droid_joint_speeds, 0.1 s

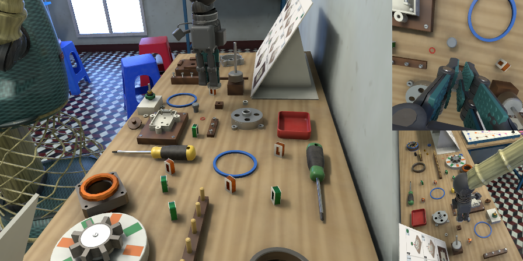R joints 149 8 -27 98 9 -51 -5, 704 -522 95, 1 0 -100, 47 88 0, 10. Torso joints 412. Camera 562 -1341 423, 10 86 -51, 98 -16 -8

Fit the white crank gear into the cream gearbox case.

[0.02, -0.19, -0.41, 0.23, 0.40, 0.00, 0.91, 1.00, 0.001]
